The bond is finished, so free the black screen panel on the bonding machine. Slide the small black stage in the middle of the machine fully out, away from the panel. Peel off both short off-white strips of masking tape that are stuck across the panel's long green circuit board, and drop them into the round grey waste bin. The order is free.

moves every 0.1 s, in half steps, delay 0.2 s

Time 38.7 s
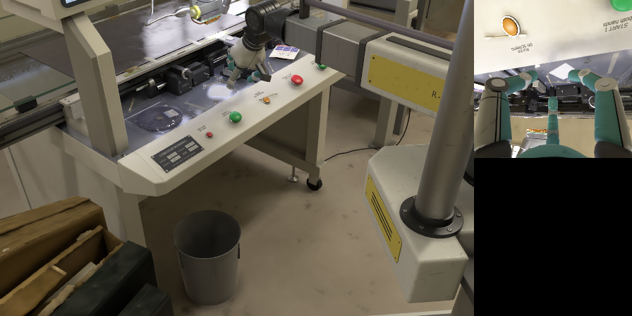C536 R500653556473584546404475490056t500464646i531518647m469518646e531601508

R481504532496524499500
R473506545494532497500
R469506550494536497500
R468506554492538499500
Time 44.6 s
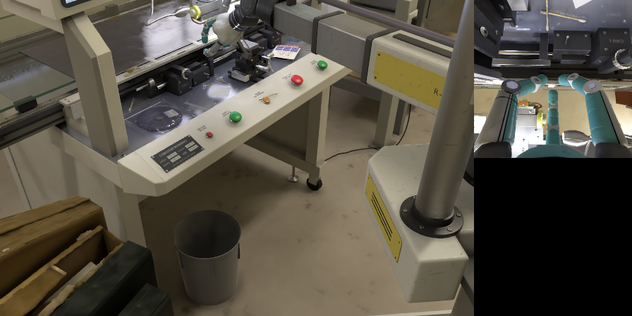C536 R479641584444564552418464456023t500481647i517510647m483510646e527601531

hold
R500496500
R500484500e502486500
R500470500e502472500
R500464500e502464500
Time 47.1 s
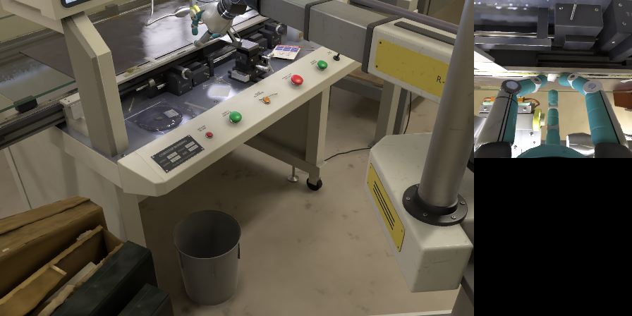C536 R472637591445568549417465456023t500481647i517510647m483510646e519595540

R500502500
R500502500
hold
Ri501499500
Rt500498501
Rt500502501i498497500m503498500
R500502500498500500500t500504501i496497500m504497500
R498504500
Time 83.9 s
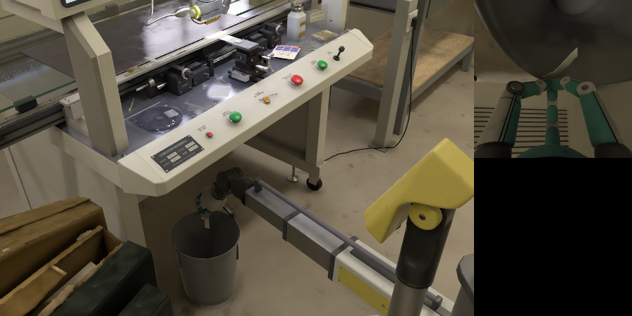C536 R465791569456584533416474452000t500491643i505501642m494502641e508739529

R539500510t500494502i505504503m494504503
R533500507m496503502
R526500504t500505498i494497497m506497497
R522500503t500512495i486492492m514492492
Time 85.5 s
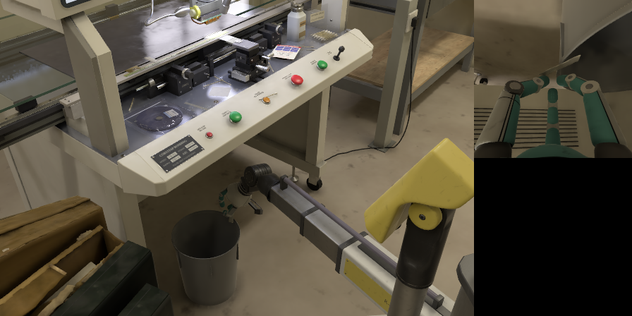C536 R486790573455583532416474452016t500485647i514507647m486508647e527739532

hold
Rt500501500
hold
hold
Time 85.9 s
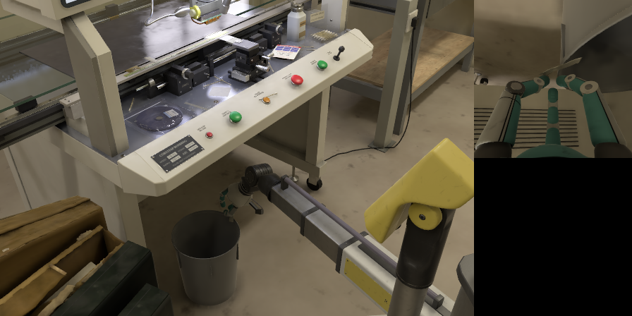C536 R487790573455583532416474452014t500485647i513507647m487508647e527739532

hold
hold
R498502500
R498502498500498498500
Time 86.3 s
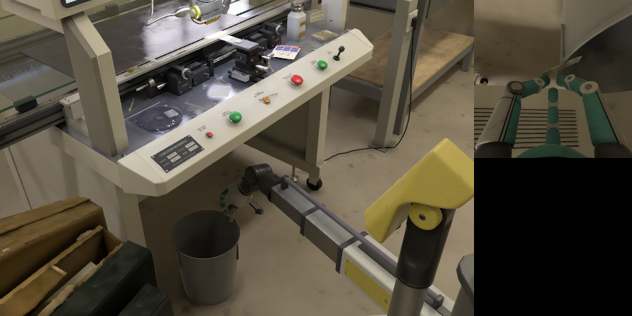C536 R487790573455583532416474452013t500486647i513507647m487508647e527739532

R494504497499498496500t500500499
R495502495
R495504495497500495500
R499506496497500495500
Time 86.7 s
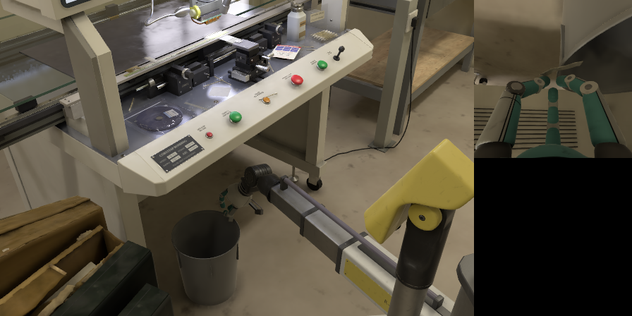C536 R486791573456584532416475451013t500486647i513507647m487508647e527739532

R501506496497500495500
R503506496497500495500
R505506497497500495500t500500501
R505506497497500495500
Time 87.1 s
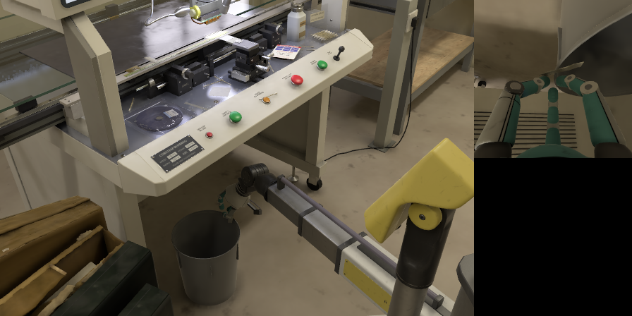C536 R486792572458586530416476452013t500486646i513507647m487508647e525739532

R505506495497500495500
R505504495t500499500
R507502495498500498500
R509502493
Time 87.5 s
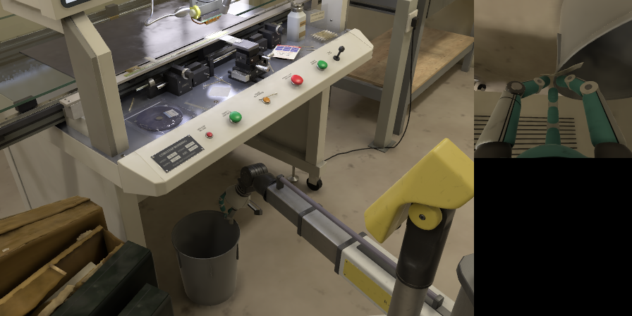C536 R486793571461588528415478452013t500486647i512507647m487508647e524739533

R509500491
R509500491t500501500
R509500491
R507500493
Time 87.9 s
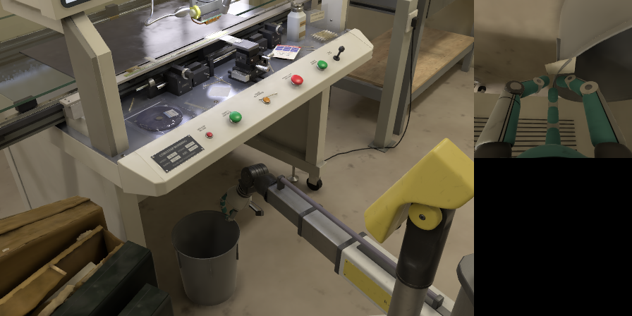C536 R488794570462588527415478452014t500485647i512508647m487508647e525739532

R507500493
R505500495i501499500
hold
Ri501498500
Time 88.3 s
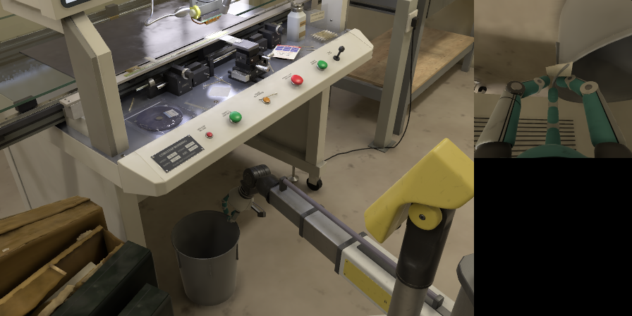C536 R490794568462588527415478452013t500486647i512508647m487508647e526739530

hold
hold
Rt500496500i503500500m498501500
R498500498t500493500i506502500m495503500
R496498497502502500500i507503500
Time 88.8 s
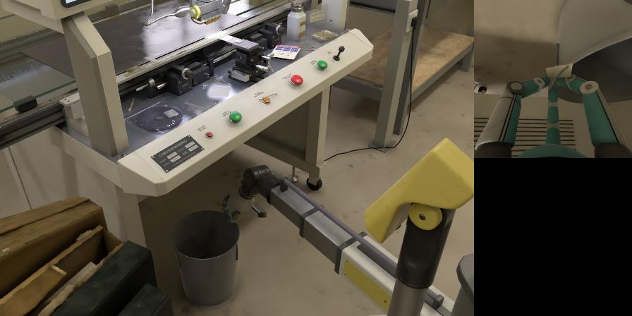C536 R490794568462588527415478452014t500486647i513508647m487508647e527739530

R495498493502502502500i507503500
R497498490502508502500i502502500
R502498486502514502500i499500500
R507500481500524500500i498500500
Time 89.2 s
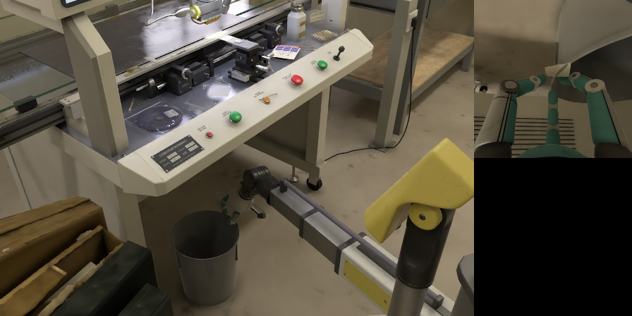C536 R489793567462588528414478453027t500479647i520511646m482510647e526739529

R512500475500530500500
R514500476500534500500
R515500478500532500500
R510502483498526500500
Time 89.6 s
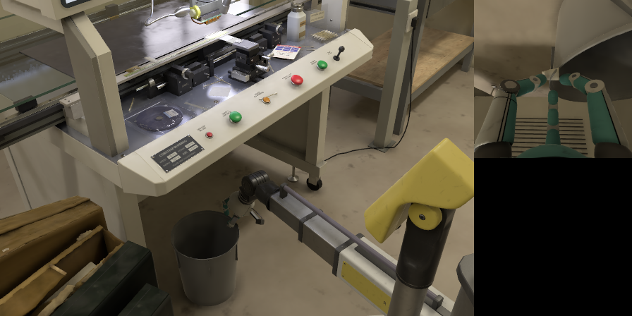C536 R491793563467588535408478468026t500479647i518511646m482511647e526739522

R506502489498518500500
hold
R502500498
hold
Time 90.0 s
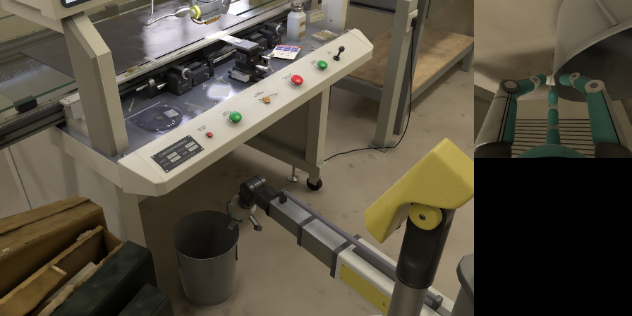C536 R493793560473588539404478484026t500479647i518511646m482511647e525739516

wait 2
Rt500504500i497498500m504498500
R498500500500500498500t500505500i496498500m505497500
Rt500505500i496498500m505497500
R498500498t500505500i496497500m505497500
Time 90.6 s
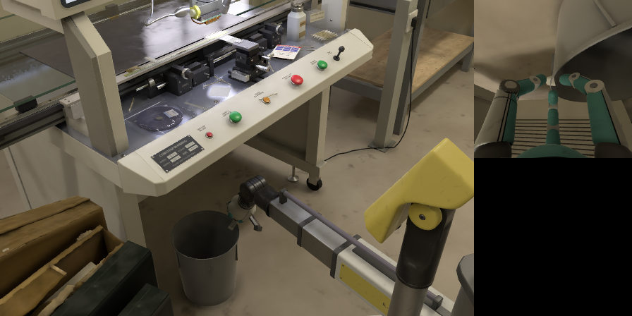C536 R493793560473588539404478484025t500480647i518510647m483510647e525739516

Rt500505500i496497500m505497500
Rt500505500i496497500m505497500
Rt500505500i495498500m505497500
Rt500505500i495498500m505497499
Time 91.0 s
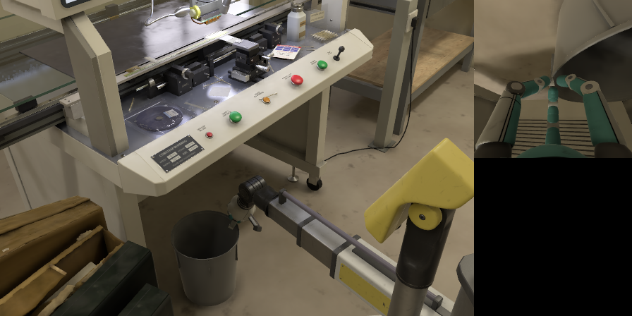C536 R493793560474588539404479484011t500487647i513507647m489507647e524739516

Rt500501500i495497500m501499499
Ri495497500
Rt500504498i498499498m504498498
Rt500508497i495497496m508495496
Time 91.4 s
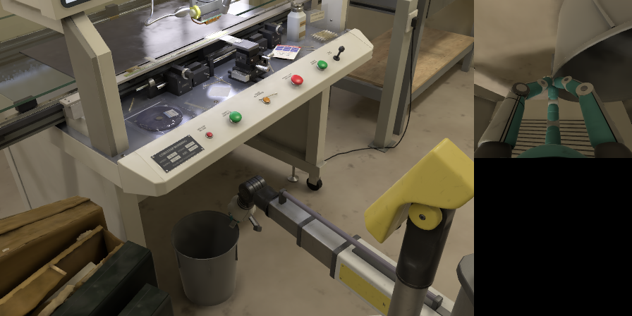C536 R493793560474588539404479484002t500490648i508505647m493505647e524739516

Ri495497496
Rt500507497i493496496m508495496
hold
Ri493495495m507496496
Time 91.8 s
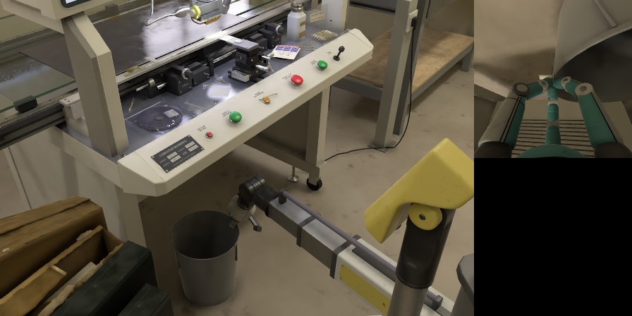C536 R493793560474588539404479484000t500492647i507504647m495503646e524739516

Ri493495495
R500496500504500503500
R500494500505500505500m506495496
R502490500507500505500
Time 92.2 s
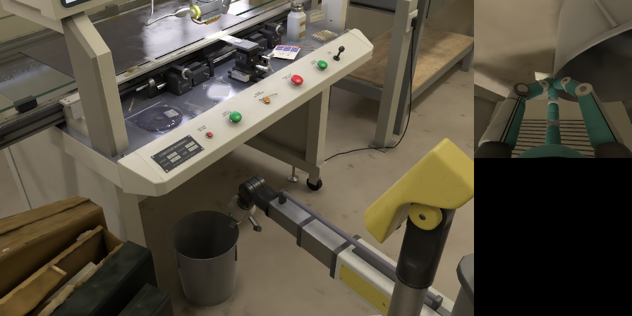C536 R493793560474588539404479484000t500493647i506504646m496503646e524739516

R502490500507500505500
R502488500509500505500
R502486500511500508500
R502486500509500507500
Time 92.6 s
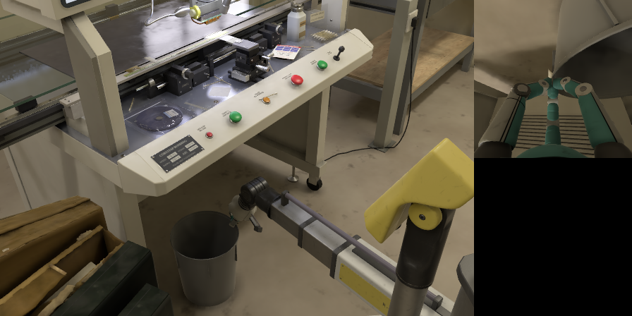C536 R493792560471586543404476483000t500493647i506504646m496502646e526739513

R502490500507500505500
Ri495495497m505497497
R500498500
hold
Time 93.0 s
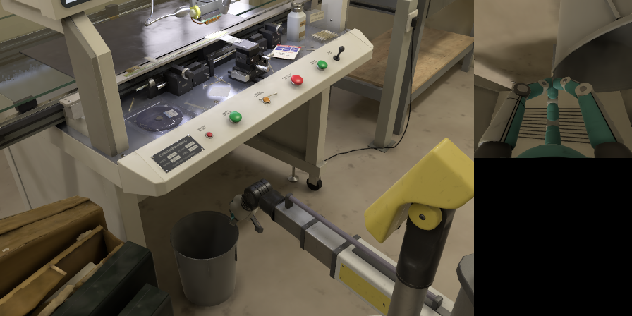C536 R493789560468581548405473482000t500493647i506504646m496502646e528739510

hold
R500494500504500503500
R500490500507500505500
R500480498513500510500
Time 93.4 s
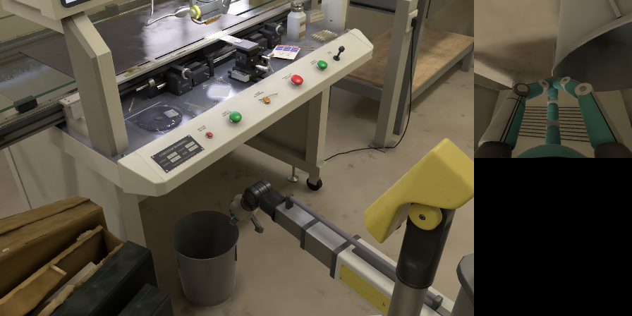C536 R493789560467581549406473482000t500493647i506503646m496502645e528739510

R500472498518500513500
R495470493518498513500
R486474488515496510500
R471488478507492505500
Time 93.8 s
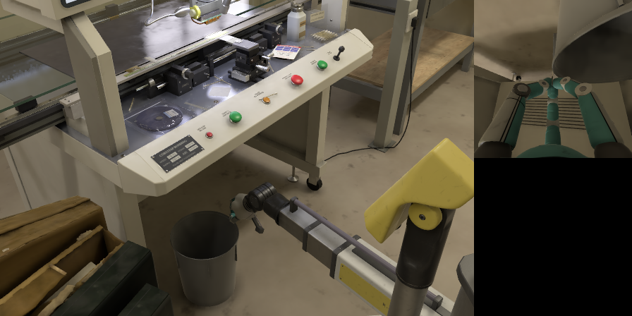C536 R493784560462574556407469479000t500493647i506503646m496502645e531739506

R460502470500488500500
R452516467491484493500
R452526469486484488500
R450532469482482485500
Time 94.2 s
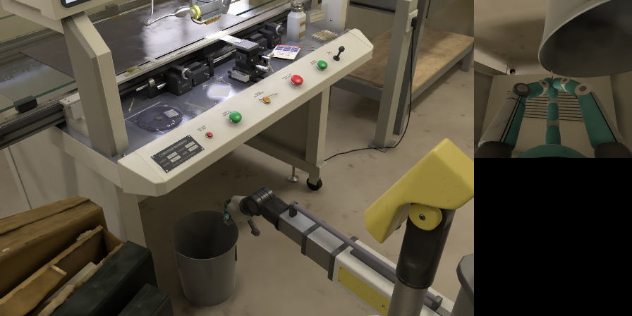C536 R487783555457571556410467472000t500493647i506503646m496502645e530739502

R454534469480484483500
R458532472480484483500
R461526476482486483500
R472520482488490486500
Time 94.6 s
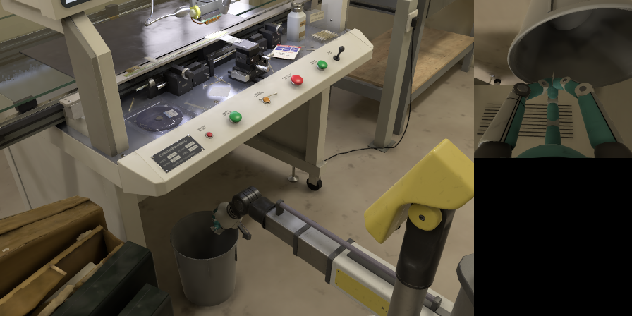C536 R477789549460581542410473465000t500493647i506503646m496502645e520739504

R481512489493494491500
Rt501506496i494494496
R496502497
R500500498
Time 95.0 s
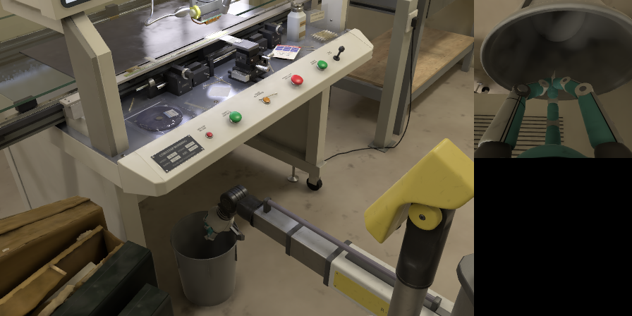C536 R472793545464587533410478461000t500493647i506503646m496502645e512739506

hold
hold
Rt500503499i497497498m502499499
Rt500501500i499500500m500500501
